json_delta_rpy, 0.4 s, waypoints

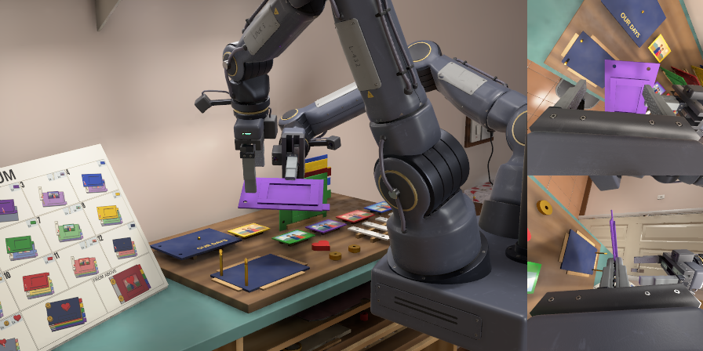R 445 93 175, -62 73 -30, -22 21 95, 2. L 426 207 211, 15 -19 -97, 60 -76 24, 96. Base. Camera -524 1078 519, 71 -67 -24, -69 -73 -2

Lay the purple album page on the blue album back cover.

{"right": {"position": {"x": -6.0, "y": 18.6, "z": -11.3}, "rotation": {"roll": 1.3, "pitch": 3.7, "yaw": -2.1}, "grip": 0.00}, "left": {"position": {"x": -0.6, "y": -17.3, "z": -7.9}, "rotation": {"roll": -0.1, "pitch": -0.1, "yaw": 0.0}}, "base": {"forward": 0.1, "left": 0.0, "turn_left": 0.0}}
